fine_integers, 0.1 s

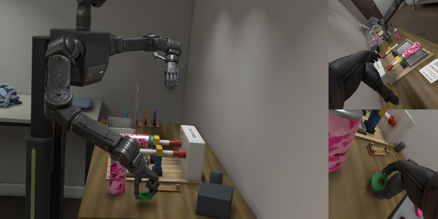R 508 -412 40, 3 -2 -100, 56 83 0, 48, tips 13 8 105, 20 69 106, 5 69 105, -8 34 48, -18 35 43. L 423 140 330, -4 0 -100, -34 94 1, 81, tips 12 21 98, 18 -99 98, 3 -100 100, -11 -100 96, -23 -96 80. Base. Camera 844 -1643 624, -23 95 -22, 96 25 9
50840,-41222,4031,9036,29676,-146,4847,1278,810,10466,1995,6924,10558,489,6909,10510,-802,3419,4839,-1814,3465,4338,42255,13976,33019,5359,-30557,-38,8060,1231,2112,9812,1755,-9930,9810,288,-9999,9976,-1074,-10026,9620,-2334,-9610,7959,0,0,0

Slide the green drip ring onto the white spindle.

50457,-40039,7358,6922,28998,-497,3364,1278,3010,10166,1873,5822,10462,493,5705,10246,-807,3432,4833,-1766,3393,4382,42229,13980,33031,5362,-30562,-39,8060,1224,2118,9809,1758,-9948,9781,293,-9960,9955,-1068,-10042,9630,-2409,-9663,7910,3,3,1
